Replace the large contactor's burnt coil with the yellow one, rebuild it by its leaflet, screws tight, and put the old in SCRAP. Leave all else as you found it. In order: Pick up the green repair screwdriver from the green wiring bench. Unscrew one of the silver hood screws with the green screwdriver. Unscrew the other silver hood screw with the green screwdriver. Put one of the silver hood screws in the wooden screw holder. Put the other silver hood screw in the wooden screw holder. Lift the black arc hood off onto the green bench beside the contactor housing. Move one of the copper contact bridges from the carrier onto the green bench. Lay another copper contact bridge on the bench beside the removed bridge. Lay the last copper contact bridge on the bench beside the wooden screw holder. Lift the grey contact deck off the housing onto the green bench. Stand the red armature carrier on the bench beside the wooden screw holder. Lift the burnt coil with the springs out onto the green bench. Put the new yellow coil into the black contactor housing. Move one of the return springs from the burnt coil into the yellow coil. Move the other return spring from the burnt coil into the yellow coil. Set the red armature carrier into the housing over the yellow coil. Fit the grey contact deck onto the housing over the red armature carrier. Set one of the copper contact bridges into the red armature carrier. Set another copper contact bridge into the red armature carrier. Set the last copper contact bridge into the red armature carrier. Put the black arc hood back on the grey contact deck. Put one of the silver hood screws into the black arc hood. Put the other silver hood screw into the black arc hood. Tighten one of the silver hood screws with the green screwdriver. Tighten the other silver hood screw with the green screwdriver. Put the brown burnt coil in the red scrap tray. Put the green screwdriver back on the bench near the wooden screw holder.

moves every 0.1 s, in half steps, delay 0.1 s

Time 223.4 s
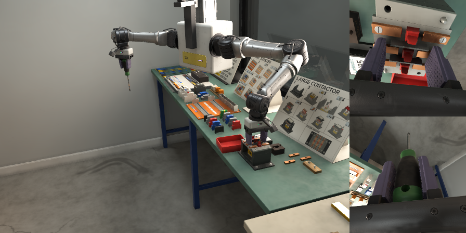C524 R414615700500600500408500539032e399580780 L572669547500600500403500474058e626587597

L500466500
L515456497
L544460489500500500503
L572482483
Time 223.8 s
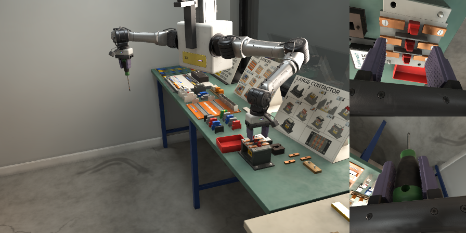C524 R414615700500600500408500539032e399580780 L576662546500600500403500474058e629584600

L589510481
L594534479e516500517
L590548479e507504508
L579558482e499510497
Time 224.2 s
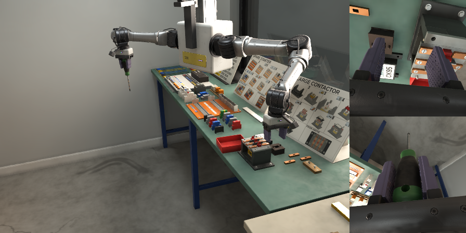C524 R414615700500600500408500539032e399580780 L595667541500600500403500474061e632584603

L564568486
L543566491
L521554495
L508534497
